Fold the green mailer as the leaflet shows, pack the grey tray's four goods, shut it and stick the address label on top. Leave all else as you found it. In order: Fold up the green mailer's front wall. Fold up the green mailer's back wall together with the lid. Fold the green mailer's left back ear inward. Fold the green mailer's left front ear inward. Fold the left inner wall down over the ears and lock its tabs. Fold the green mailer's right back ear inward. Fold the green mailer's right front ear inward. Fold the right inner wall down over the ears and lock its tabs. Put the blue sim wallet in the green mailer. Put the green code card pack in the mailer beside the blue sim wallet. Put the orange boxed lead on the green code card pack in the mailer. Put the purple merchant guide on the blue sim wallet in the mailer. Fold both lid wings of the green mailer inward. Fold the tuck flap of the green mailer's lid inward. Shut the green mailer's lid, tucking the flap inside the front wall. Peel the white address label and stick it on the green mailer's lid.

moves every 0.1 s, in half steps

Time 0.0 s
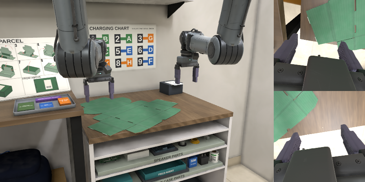C515 R561565539500600500592500539094e572517450 L459572492500600500592500539094e462517401

hold
R498500501
R488498507503500501500
R474494518507498500500
R455492530510496501500
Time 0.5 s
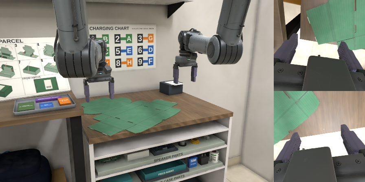C515 R559565541500600503592499540094e572517450 L459572492500600500592500539094e462517401

R437488538513494502500
R417482545518494503500
R400476551522494505500
R383470554525492506500
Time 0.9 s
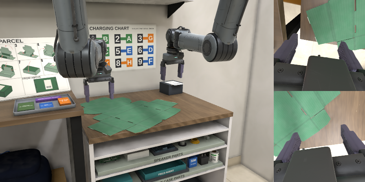C515 R541561551497599515590496543094e569515456 L459572492500600500592500539094e462517401

R366462553528488509500e480482540
R353458547529488513500e479480543
R343454538528486516500e475476543
R334452527529484517500e473474544
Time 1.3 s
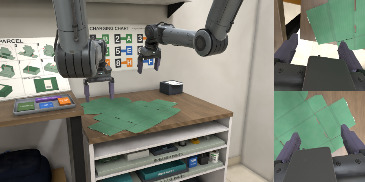C515 R514553561489594533587493549094e564510466 L459572492500600500592500539094e462518401

R329452514529482520500e473470544
R331456499525480522500e473466544
R336460484521478523500e474462546
R348470472516476523500e476460545
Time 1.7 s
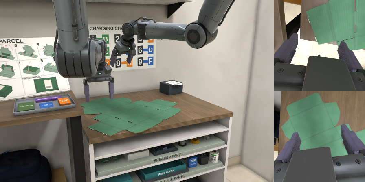C515 R473542563469581549579494561094e558502477 L459572492500600500592500539094e462517401

R365480462512476521500e477458544
R384494455507476519500e479456543
R408506455502476515500e481456542
R433518459497478511500e483454541
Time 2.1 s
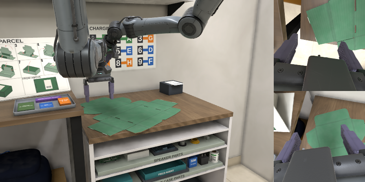C515 R447541554450573547568500573094e553493486 L459572492500600500592500539094e462518401

R455526464492482507500e485452537
R477534474490484503500e486452534
R498536485487488498500e489452532
R517536497487492494500e490454530
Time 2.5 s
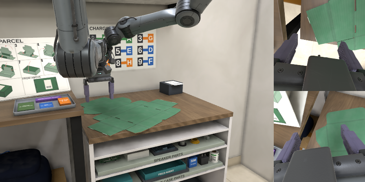C515 R441548548443574536559506580094e550482494 L459572492500600500592500539094e462518401

R530532510487496494500e492456526
R539528518488498491500e493458523
R546522526489502490500e494460520
R547516528489504490500e494464518
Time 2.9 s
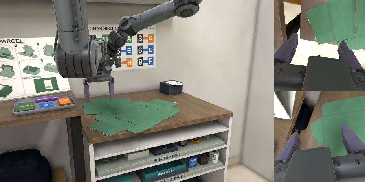C515 R449554552447580529559510580094e548473499 L459572492500600500592500539094e462517401

R545510529489506490500e494468513
R543508528490506492500e496474512
R536504525493506492500e497478507
R530500519496506493500e499484505
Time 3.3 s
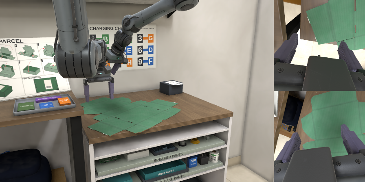C515 R458556558454585525563512577094e548467502 L459572492500600500592500539094e462518401

R520498514e500488507
R511502507499502498500
hold
hold
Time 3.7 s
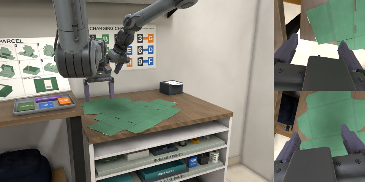C515 R461556560456586525565511575094e548466503 L459572492500600500592500539094e462517401

hold
hold
L504494488506514506460
L507490477514528512460
R499500498 L509490469515532514460
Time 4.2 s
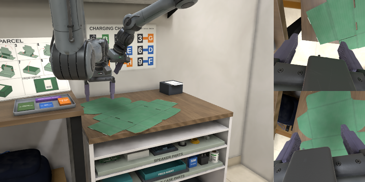C515 R461555560456586525565511575094e548466502 L460571489496600505596503529094e459519396

L510488470515532514500
L511486475515532514460
L510486473515532514472
L511486472515530514500
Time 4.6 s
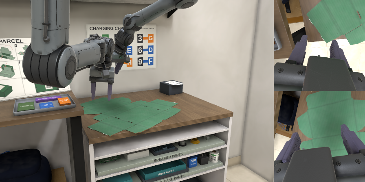C515 R461555560456586525565511575094e548466502 L462568483488597520599511506052e449519384

L512486474515532514500
L512486477514532512500
L512486474514532512500
L514486473515532514500
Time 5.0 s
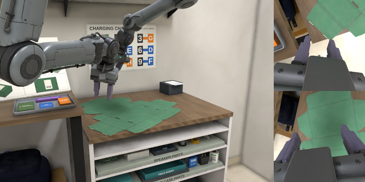C515 R461555560456586525565511575094e548466502 L465565477484593535596522483040e432514378

L512486474515532514500
L512486477514530512500
L514488477514528512500
L516488476513528511500e423432565
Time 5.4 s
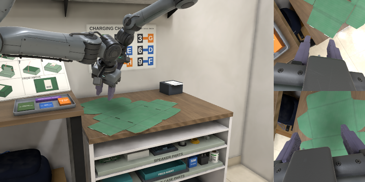C515 R461556560456586525565511575094e548466502 L468562472484586549587535466040e408500387

L513488476512528512500e448440564
L516490472512528512500e465444574
L514490473512528512500e482450586
L514490473512528512500e502466581
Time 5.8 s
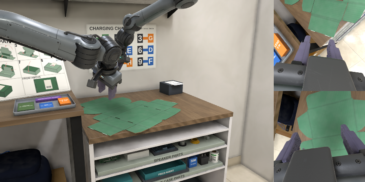C515 R461555560456586525565511575094e548466502 L471559466489579560574547452040e399487404

L513490471513528513500e518490561
L513488471515530514500e523512526
L515486470515530514500e517528485
L515486470516530516500e507530454
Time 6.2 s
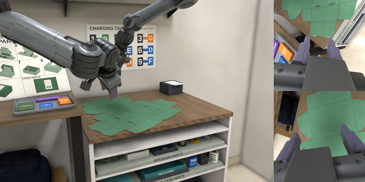C515 R461555560456586525565511575094e548466502 L474556460497571570557559443040e403488410

L515486470516532516500e498524438
L514486473514528515500e492516440
L510492485510516508500e493508465
Le497502488
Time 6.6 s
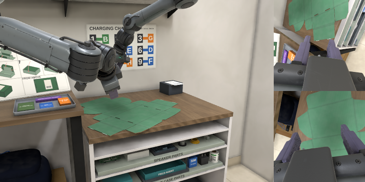C515 R461555560456586525565511575094e548466502 L476553455504564576540569440040e402492399

L499500503500500500500
hold
hold
B500499500
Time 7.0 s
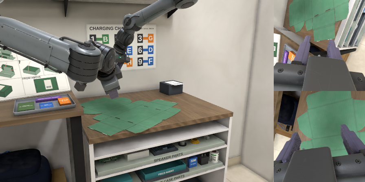C515 R461555560456586525565511575094e548466502 L477553455504564577539570440040e402492398

B502492502
B504480506
L504500502 B507466510
B509455513
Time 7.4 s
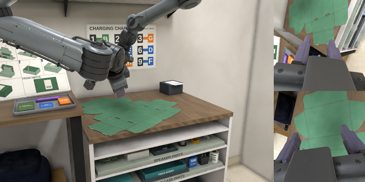C515 R466556565455586524563511577094e553466508 L484553460503564577541569441040e408492401

B511447515
B513443517
B513441518
B512443517
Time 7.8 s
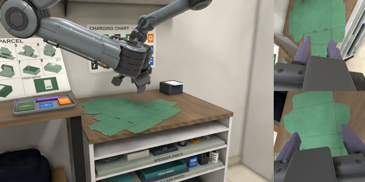C515 R479555577454586522559511580094e568466524 L502553473499564577544569443040e429492410

B511449515
B509458512
B506469509
B504481505
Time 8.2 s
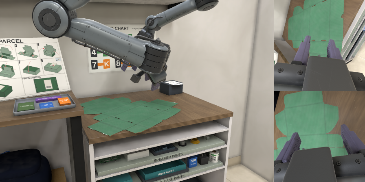C515 R487555586454586520556511582094e579466537 L514553483496564577546569445040e445492418

hold
hold
hold
hold
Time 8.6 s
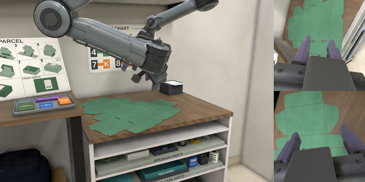C515 R487555586453586520556511582094e580466538 L514553482496564577546569444040e446492418

hold
hold
hold
R500502500 L500502500
R500508500e500508500 L500508500e500508500
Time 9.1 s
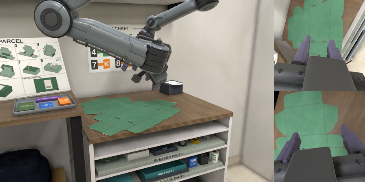C515 R487556586453586520556511582094e580466538 L514553483496564577546569445040e446492418

R500520500e500520500 L500520500e500522500
R500534500e501534502 L500532500e500534500
R500542500e500542500 L500542500e500542500
R500550500e498548497 L500550500e502544499
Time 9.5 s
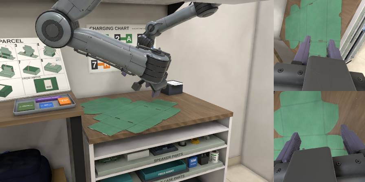C515 R487563586453586520556511582094e579473538 L514560483496564577546569445040e446499419

R500552500e494548494 L500554500e502544499
R500546500e498544497 L502546499e500542500
R500540500e500540500 L500540500e500540500
R500540500e500540500 L500540500e500540500
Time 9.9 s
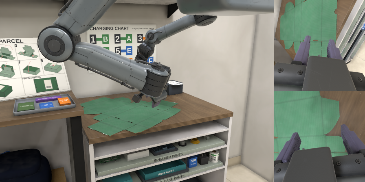C515 R487574586453586520556511582094e579483537 L514572483496564577546569445040e446508418

R500538500e501538502 L500538500e500540500
R500538500e501538502 L500538500e500540500
R501538502e501540502 L500538500e500540500
R500542500e500542500 L500540500e500540500
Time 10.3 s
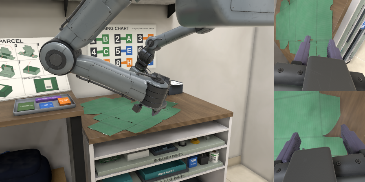C515 R487583586453586520556511582094e579491537 L514581483496564577546569445040e446517418

R500542500e500542500 L500542500e500540500
R499540498e500540500 L500540500e500540500
R500538500e501538502 L500536500e500538500
R500538500e501538502 L500536500e500538500
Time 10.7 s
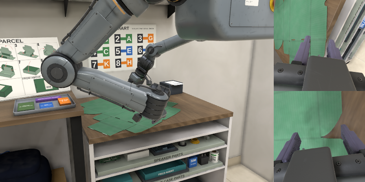C515 R487592586453586520556511582094e579500537 L514590483496564577546569445040e446526418

R500532500e505536504 L500532500e497538499
R500520500e507528508 L500522500e497532499
hold
L498502501
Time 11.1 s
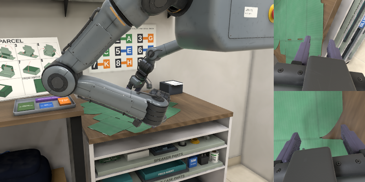C515 R487595586453586520556511582094e580506538 L514593483496564577546569444040e446532418

hold
hold
hold
R502518499
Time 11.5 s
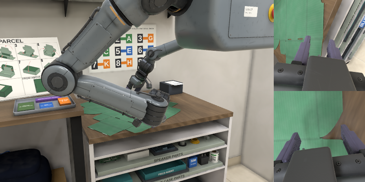C515 R487596586453586520556511582094e580506538 L514593483496564577546569445040e446532418

R502534496
R505534492 L503500498
R508522493 Le504506488
R518510491 L503502501
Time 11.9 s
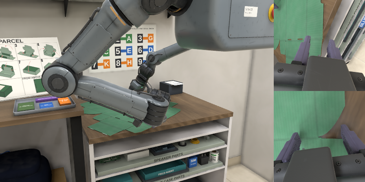C515 R489602584453586520556511582094e579509536 L515593483496564577546569445040e446533417

R529504482
R539502476
R545502470
R546502468
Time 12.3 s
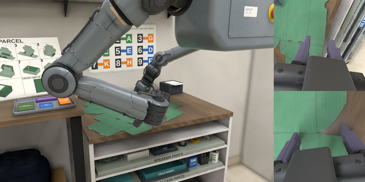C515 R497602579453586521556511582094e592510541 L515594483496564577546569445040e446533417

R544502469
R534502475e542496512
R523496479499498498500 L502504499
R512470474497498488500 L510524489e515518475
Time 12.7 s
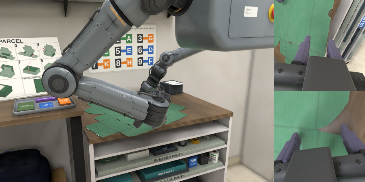C515 R504601573455587520556510582094e602510544 L515595482496564577546570445040e446533417

R510448462495500480500 L516540481e524528455
R509462434494500475500 L510530482e518520468
R515494409494498475500 L503510493
R517508396496498477500
